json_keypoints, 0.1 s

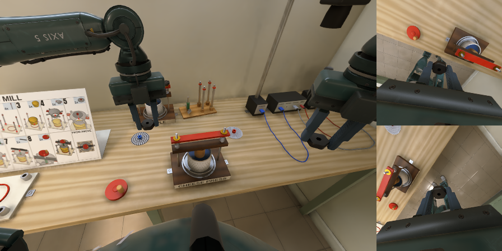R 333 -235 332, 0 0 -100, -42 -91 0, 34. L 395 139 292, -10 -4 -99, 40 -92 -1, 33. Base. Head 5 42. Camera 113 7 546, 74 6 -67, 9 -100 0
{"right": {"points": [332.3, -234.2, 452.3, 344.0, -210.2, 332.3, 321.5, -259.3, 332.4]}, "left": {"points": [406.3, 143.4, 411.1, 405.6, 114.9, 291.5, 384.2, 163.4, 291.9]}, "base": [0.0, 0.0, 0.000], "head": [0.086, 0.734]}

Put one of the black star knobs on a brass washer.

{"right": {"points": [332.4, -234.0, 451.9, 343.1, -211.8, 331.9, 322.4, -257.0, 332.0]}, "left": {"points": [434.1, 109.3, 396.1, 428.7, 79.6, 277.2, 408.6, 125.8, 277.3]}, "base": [0.0, 0.2, 0.000], "head": [0.083, 0.734]}
